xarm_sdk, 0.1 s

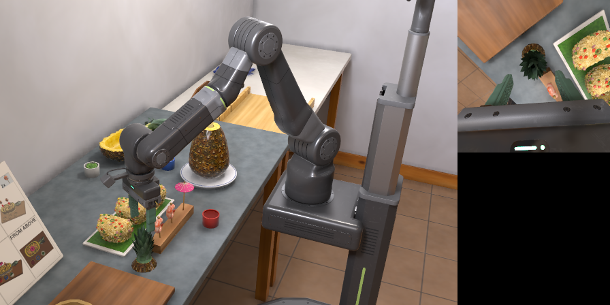R 400 442 996, 0 0 -100, 86 -50 0, 70. Base. Camera -180 1444 1807, 29 -83 -47, -93 -35 4
arm.set_servo_cartesian([400.3, 442.0, 996.3, -180.0, -0.1, 59.8])
arm.set_gripper_position(538)
base.move(0.0, 0.0, 0.0)

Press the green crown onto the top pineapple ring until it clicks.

arm.set_servo_cartesian([398.8, 442.3, 962.4, -179.9, 0.0, 59.8])
base.move(-0.1, -0.2, 0.0)
